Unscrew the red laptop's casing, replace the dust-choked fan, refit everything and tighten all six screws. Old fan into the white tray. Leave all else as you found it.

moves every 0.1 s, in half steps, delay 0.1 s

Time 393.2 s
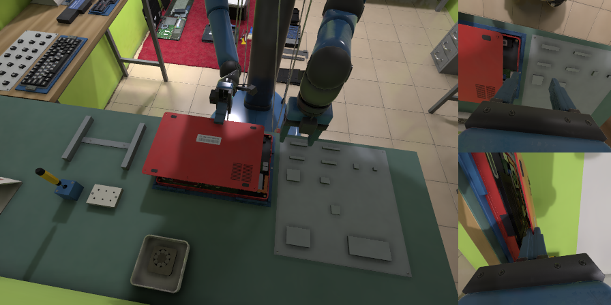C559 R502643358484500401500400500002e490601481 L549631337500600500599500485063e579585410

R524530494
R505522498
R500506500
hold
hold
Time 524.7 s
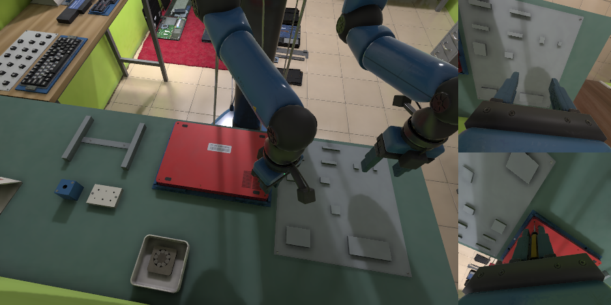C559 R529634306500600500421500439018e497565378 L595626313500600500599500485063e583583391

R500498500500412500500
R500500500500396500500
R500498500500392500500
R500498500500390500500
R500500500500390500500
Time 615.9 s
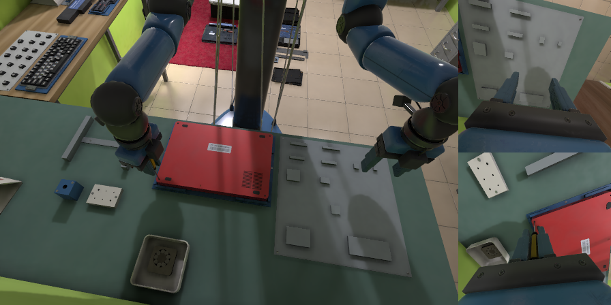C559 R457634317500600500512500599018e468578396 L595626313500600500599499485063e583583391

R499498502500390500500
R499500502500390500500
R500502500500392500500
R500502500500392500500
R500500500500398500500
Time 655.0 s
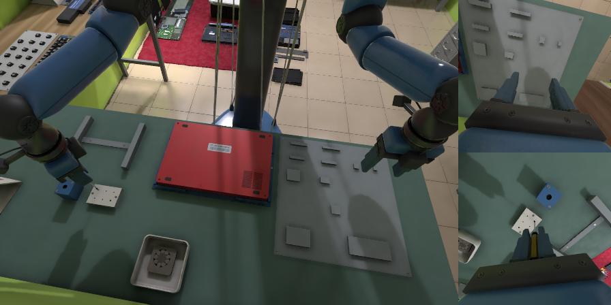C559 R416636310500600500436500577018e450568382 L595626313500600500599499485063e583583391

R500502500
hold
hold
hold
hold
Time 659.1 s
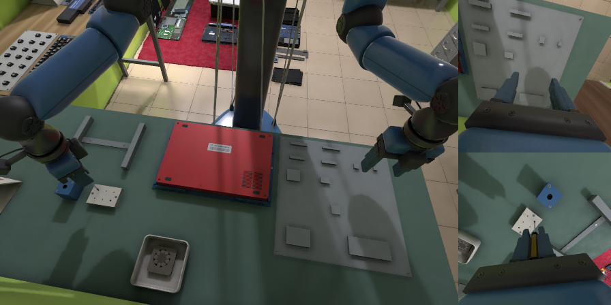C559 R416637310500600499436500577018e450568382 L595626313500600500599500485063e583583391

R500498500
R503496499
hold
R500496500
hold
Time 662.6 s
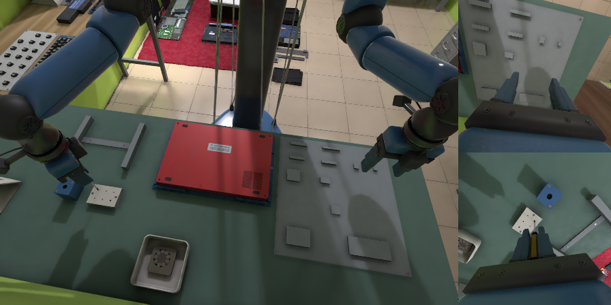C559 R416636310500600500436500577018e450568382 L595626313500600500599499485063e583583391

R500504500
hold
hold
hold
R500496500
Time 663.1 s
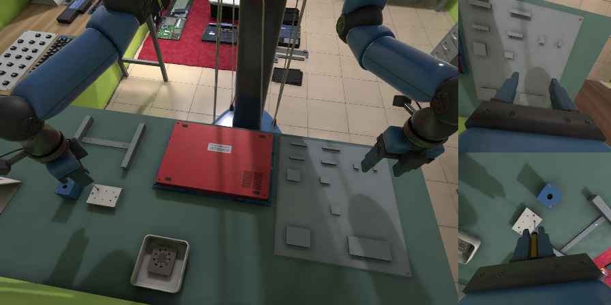C559 R416637310500600500436500577018e450568382 L595626313500600500599499485063e583583391

R500494500
R500492500
R500490500
R500490500
hold
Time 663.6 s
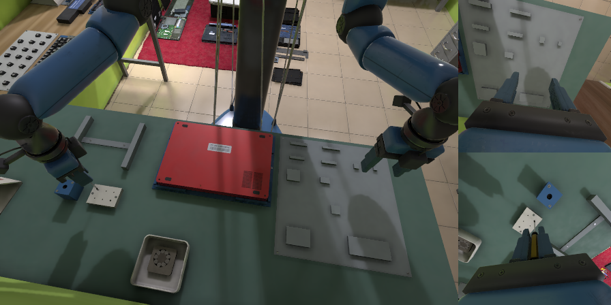C559 R416635310500600500436500577018e450568382 L595626313500600500599499485063e583583391

hold
hold
R503494503
R505490504
hold
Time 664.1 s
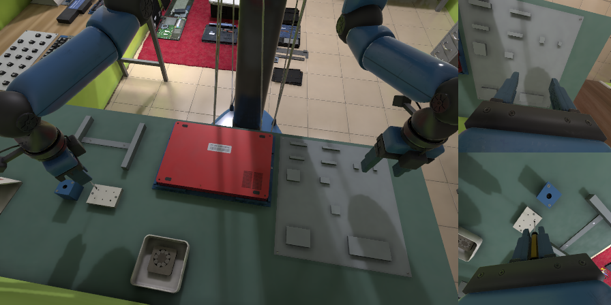C559 R417634310500600499436500577018e450568382 L595626313500600500599499485063e583583391

R501496503
hold
R500500500
hold
hold
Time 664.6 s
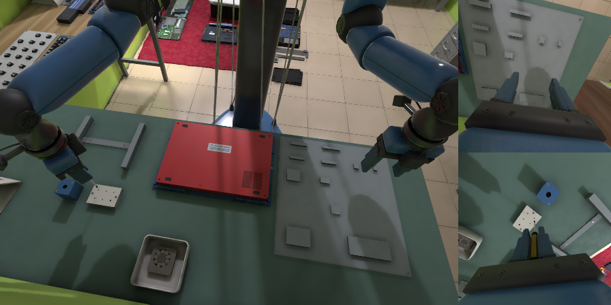C559 R417633311500600500436500577018e451568383 L595626313500600500599499485063e583583391

R498506499
R496512500
R496510500
R498508499
R500506500
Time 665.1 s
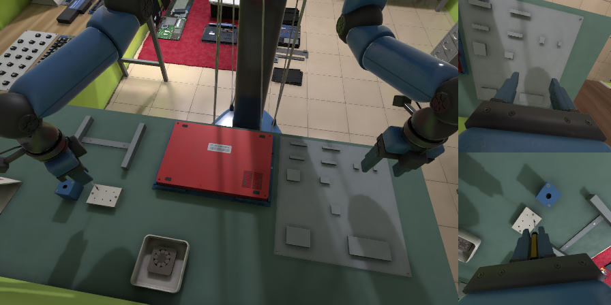C559 R416636310500600500436500577018e450568382 L595626313500600500599499485063e583583391

R500504500
hold
R500502500
hold
hold
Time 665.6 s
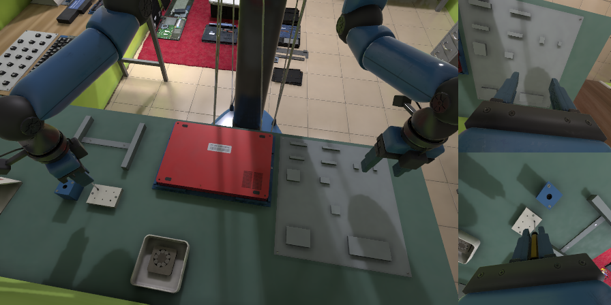C559 R416637310500600500436500577018e450568382 L595626313500600500599499485063e583583391

hold
hold
R501500498
hold
hold
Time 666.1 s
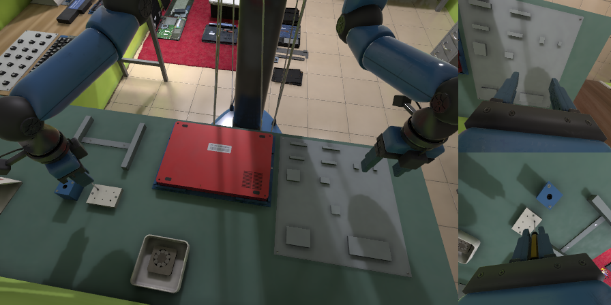C559 R416637310500600500436500577018e450567382 L595626313500600500599499485063e583583391

hold
R499500497
hold
hold
hold
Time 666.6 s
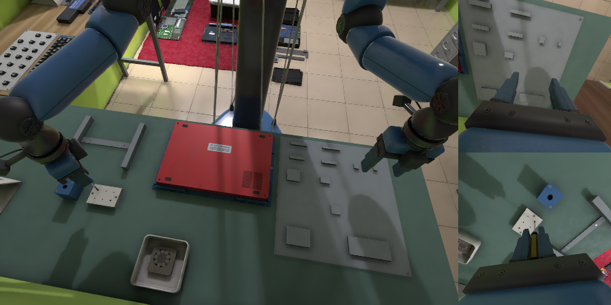C559 R416637310500600500436500577018e450567381 L595626313500600500599499485063e583583391

hold
R500498500
R500494500
R502490501
R503484503
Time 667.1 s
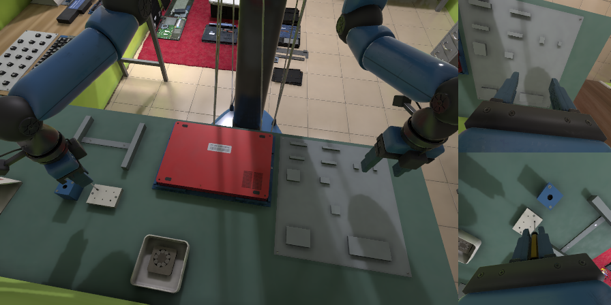C559 R416636310500600499436500577018e450567382 L595626313500600500599499485063e583583391

R504482506
R504488506502500501500
hold
R500500500
hold
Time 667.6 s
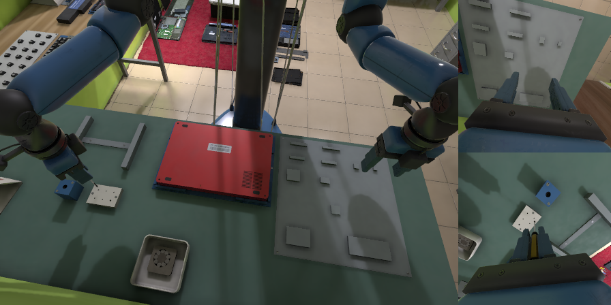C559 R417633311500600500436500577018e451568383 L595626313500600500599499485063e583583391

hold
hold
R499504497
R495508496
R497510497
R498508499
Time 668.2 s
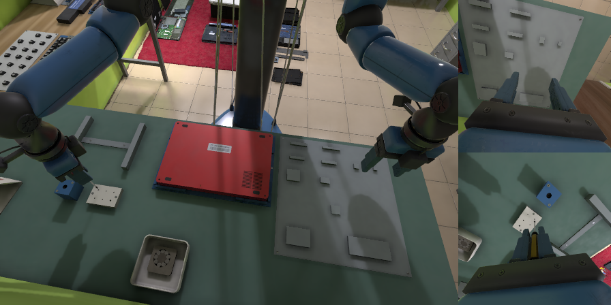C559 R416635310500600500436499577018e450567382 L595626313500600500599499485063e583583391

R500506500
R500504500
hold
R500502500
hold
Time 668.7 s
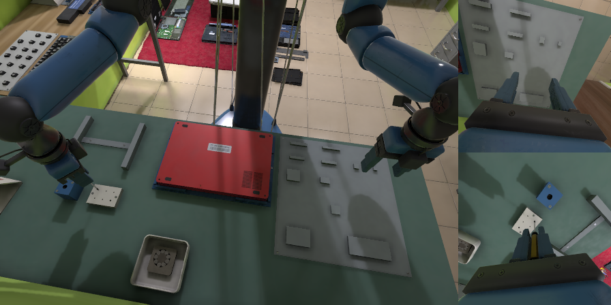C559 R416636310500600500436500577018e450567381 L595626313500600500599499485063e583583391

R500502500
hold
hold
hold
R502500501
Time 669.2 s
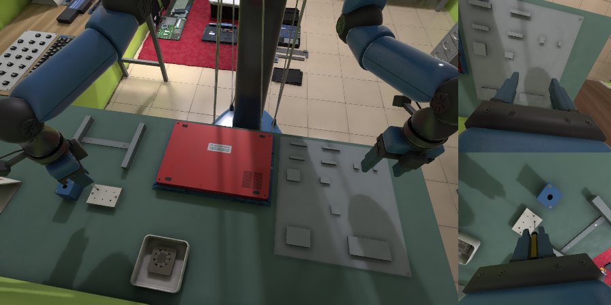C559 R416637310500600500436500577018e450567381 L595626313500600500599499485063e583583391

R502502501
hold
hold
hold
R499500502
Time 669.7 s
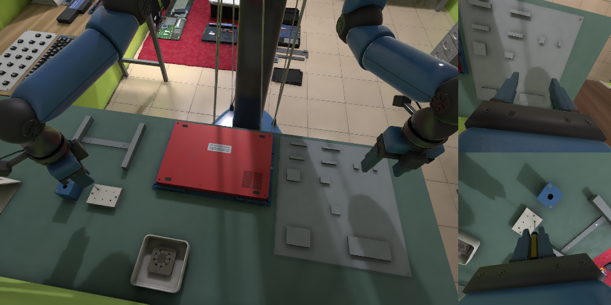C559 R416637310500600500436500577018e450567381 L595626313500600500599499485063e583583391

R499502502
R500504500
hold
R502500501
R505500504
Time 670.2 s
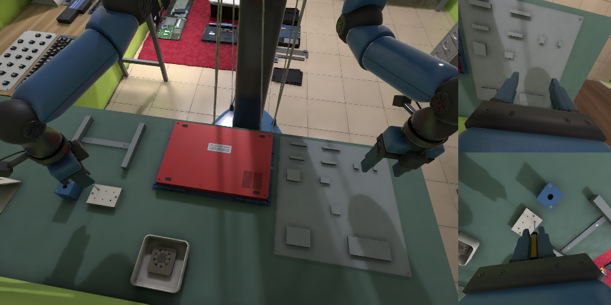C559 R416638310500600500436499577018e450567381 L595626313500600500599499485063e583583391

R506500507
R506498507
R505492504
R505488504
R505480504
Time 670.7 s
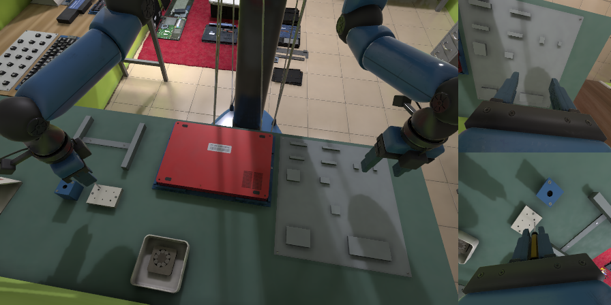C559 R418637311500600500436500577018e451569383 L595626313500600500599499485063e583583391

R505476504
R503484503
R501494503
hold
hold
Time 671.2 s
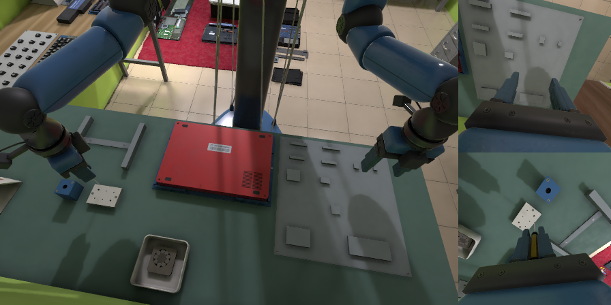C559 R419633312500600500436500577018e452570384 L595626313500600500599499485063e583583391

R491512494
R484520487
R487516490
R495510496
R500506500
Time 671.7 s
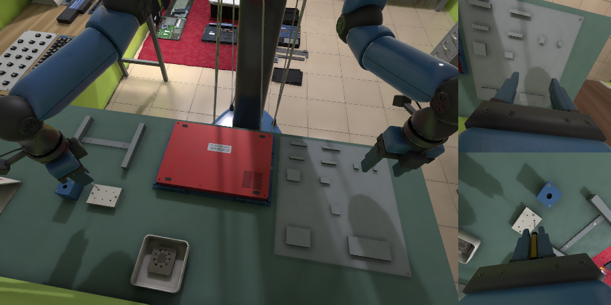C559 R416637310500600501436499577018e450567381 L595626313500600500599499485063e583583391

R502504501
R502504501
R500502500
hold
hold
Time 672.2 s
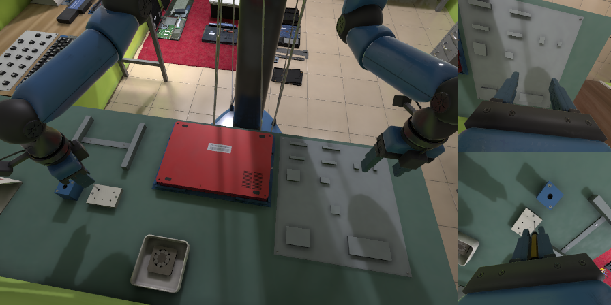C559 R416638310500600500436500577018e450567381 L595626313500600500599500485063e583583391

R500498500
R500494500
R500490500
R500486500
R503480503
R505480504
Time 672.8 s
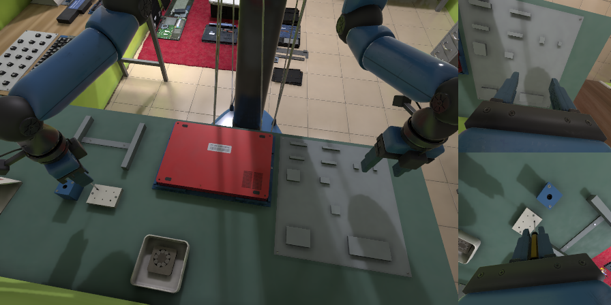C559 R416636310500600500436500577018e450567382 L595626313500600500599499485063e583583391

R505488504
hold
hold
hold
R519478512500490500500
R542460525500478500500
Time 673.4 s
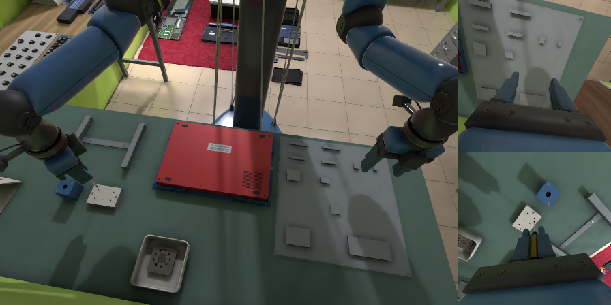C559 R417633311500600500436500577018e451568383 L595626313500600500599499485063e583583391

R565472541501472498500
R584490553501470498500
R593498559500468500500
R593500559501468498500
R592502556501470498500
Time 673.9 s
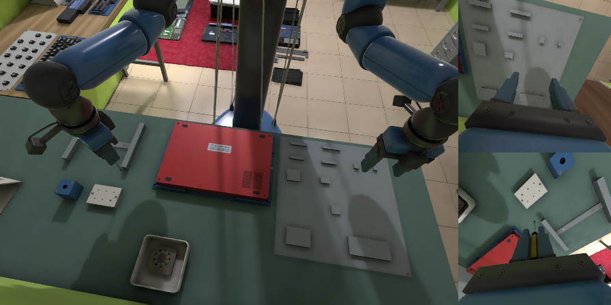C559 R435628322499600500419500558018e462578397 L595626313500600500599499485063e583583391

R592502556501470498500
R594500557501468498500
R594500557501468498500
R591500558500470500500
R591500558500470500500
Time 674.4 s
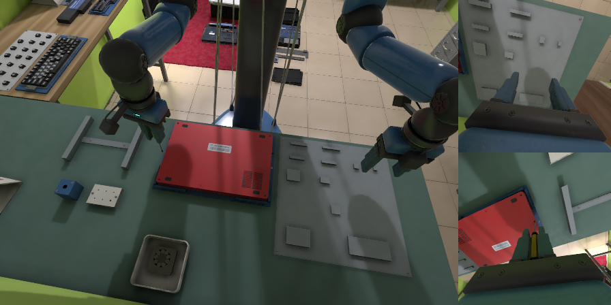C559 R461628337500600500405500532018e471584415 L595626313500600500599499485063e583583391

R592500556501470498500
R592500556501470498500
R592502556501468498500
R590506555501470498500
R576510548501474498500
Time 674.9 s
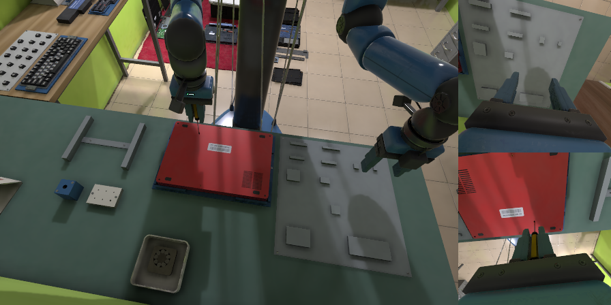C559 R488628354500600499400500500018e473586433 L595626313500600500599499485063e583583391

R559510536501480498500
R533506520501490498500
hold
hold
R500500500
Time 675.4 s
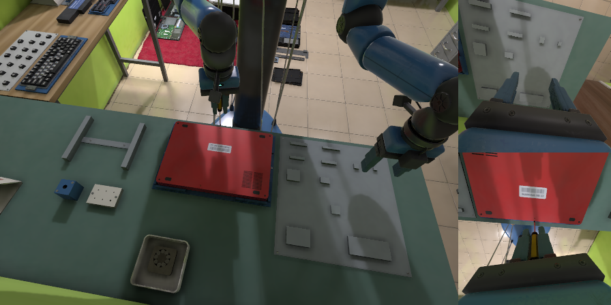C559 R498630361500600500401500489018e472586435 L595626313500600500599499485063e583583391

hold
hold
hold
R499506497
R500512496
R501512496
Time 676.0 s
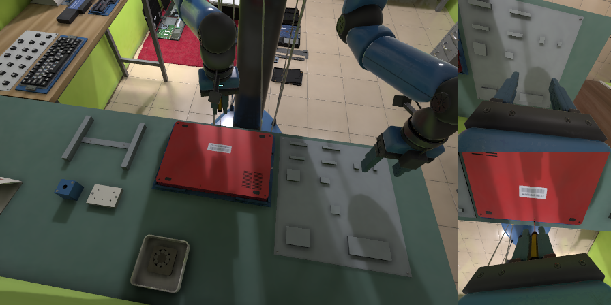C559 R498631361500600500401500489018e472586435 L595626313500600500599499485063e583583391

R501510498
R500506500
R499504502
R500504500
hold
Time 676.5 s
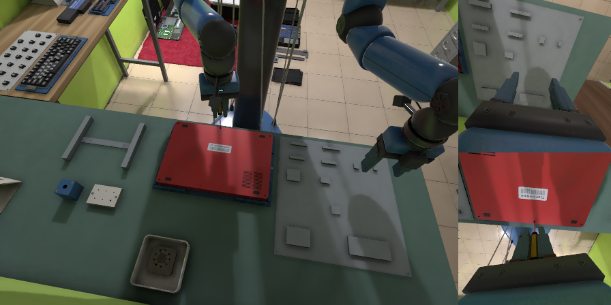C559 R498633360500600500401500489018e472586435 L595626313500600500599499485063e583583391

R500502500
R500502500
R500502500
hold
hold
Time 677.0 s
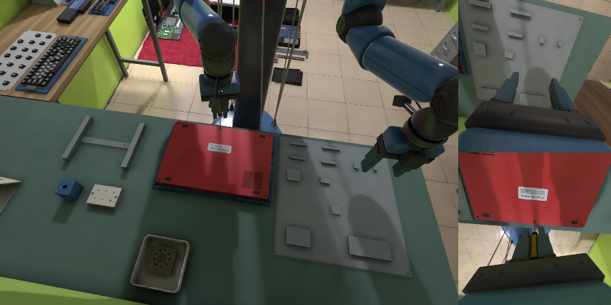C559 R498634360500600500401500489018e472586435 L595626313500600500599499485063e583583391

R500498500
R500496500
R500496500
R499496502
hold
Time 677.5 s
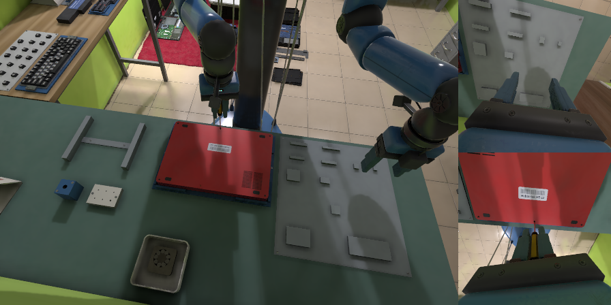C559 R498633360500600500401500489018e472586435 L595626313500600500599499485063e583583391

R502500501
hold
R500502500
R500504500
R500504500
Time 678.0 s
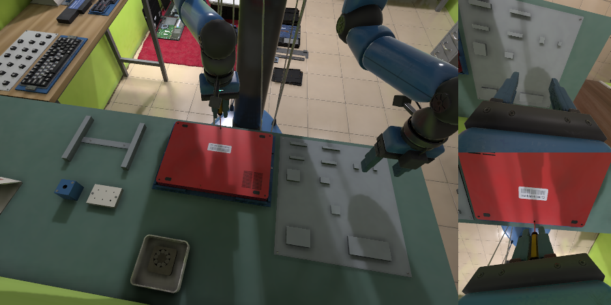C559 R499633360500600500401500489018e472586435 L595626313500600500599499485063e583583391

hold
hold
R500498500
R500496500
R500496500
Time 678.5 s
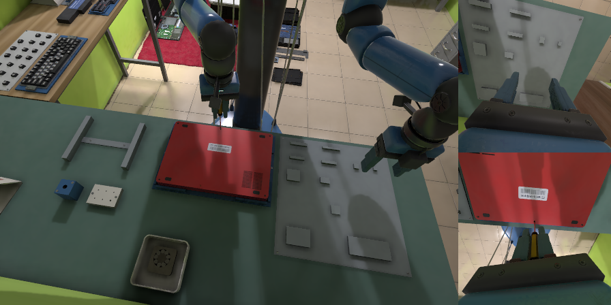C559 R499633360500600500401500489018e472586435 L595626313500600500599499485063e583583391

R500496500
hold
hold
R500502500
hold
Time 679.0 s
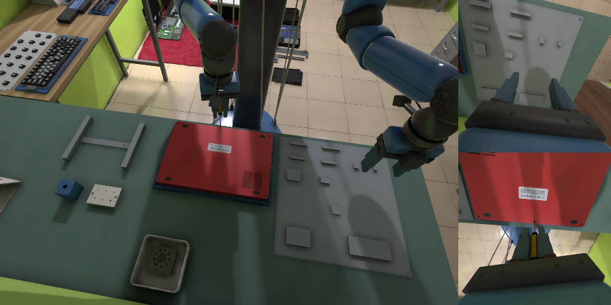C559 R499633360500600500401500489018e472586435 L595626313500600500599499485063e583583391

R498502499
R500504500
hold
hold
hold
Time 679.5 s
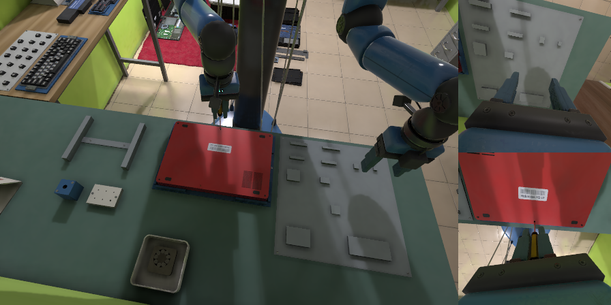C559 R498634360500600500401500489018e472586435 L595626313500600500599499485063e583583391

R500498500
R500496500
R500494500
R499496502
hold
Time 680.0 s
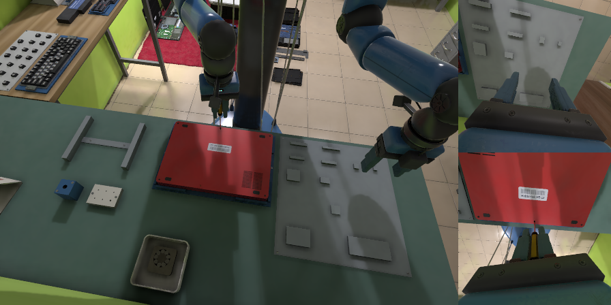C559 R498633360500600500401500489018e472586435 L595626313500600500599500485063e583583391

hold
R500500500
R500502500
R500504500
R500504500
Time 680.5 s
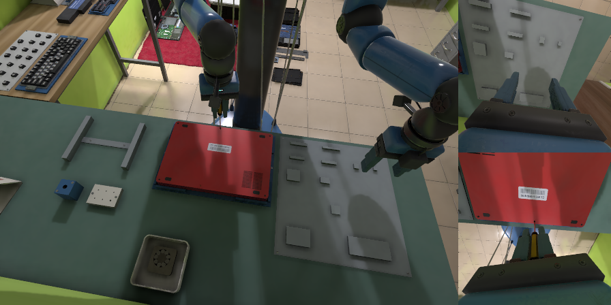C559 R498633360500600500401500489018e472586435 L595626313500600500599499485063e583583391

hold
hold
R499498502
R500496500
R500494500
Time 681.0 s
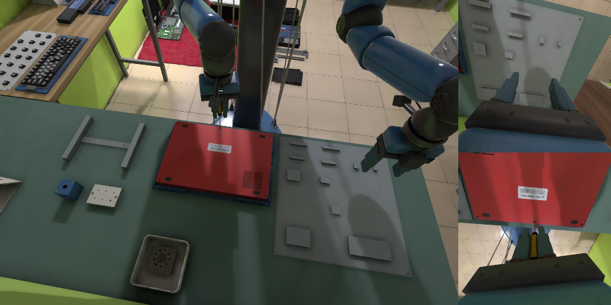C559 R498633361500600500401500489018e472586435 L595626313500600500599499485063e583583391

hold
R500498500
R501500498
R501502498
R500502500
R500502500
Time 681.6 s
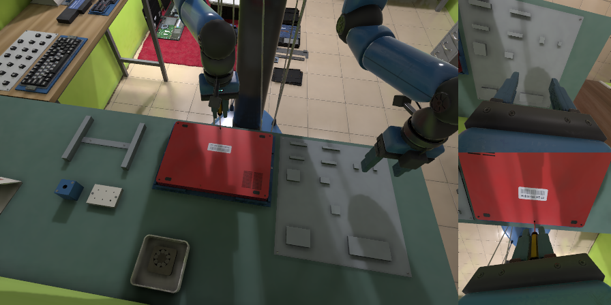C559 R498633360500600500401500489018e472586435 L595626313500600500599499485063e583583391

R500504500
hold
hold
R499498502
R499496502
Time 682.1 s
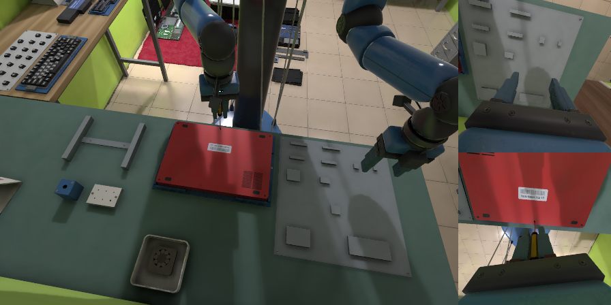C559 R498634360500600500401500489018e472586435 L595626313500600500599499485063e583583391

R500494500
R500492500
R500490500
R500490500
hold
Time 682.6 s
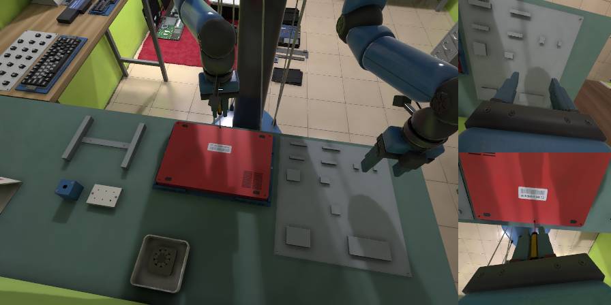C559 R498632360501600500401500489018e472586435 L595626313500600500599499485063e583583391

R500498500
hold
hold
R473494483500508500500
R443492464500520500500
R425494455500526500500
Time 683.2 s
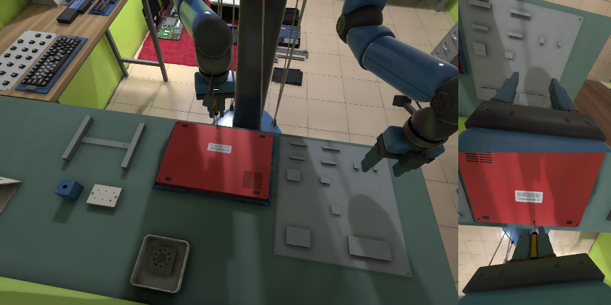C559 R492630356501600500400501496018e473586433 L595626314500600500599500485063e583583391

R415498449501530503500
R409500446501532503500
R409500446499532502500
R410498445499530502500
R412498445499530502500
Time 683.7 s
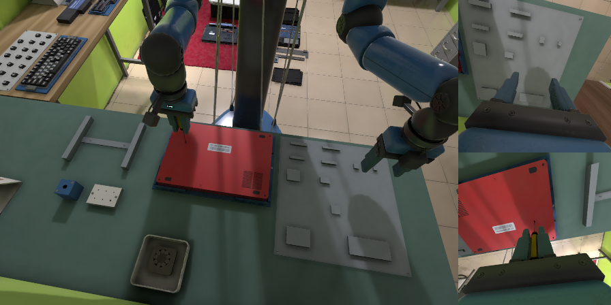C559 R468630342501600500403501524018e473585420 L595626313500600500599500485063e583583391

R409498446499532502500
R409500446499532502500
R410500445499532502500
R412498445499530502500
R412498445499530502500
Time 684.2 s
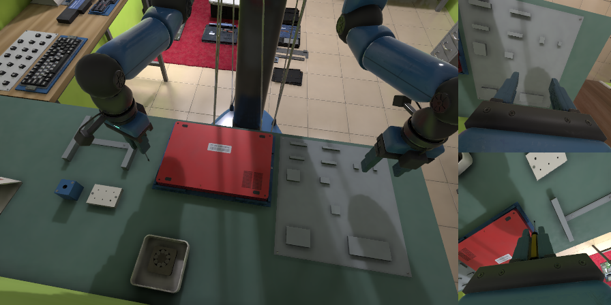C559 R444630327500600500414500552018e465581403 L595626313500600500599500485063e583583391

R409498446499532502500
R409502446499532502500
R415508449500530500500
R429512456500526500500
R447514466499520502500
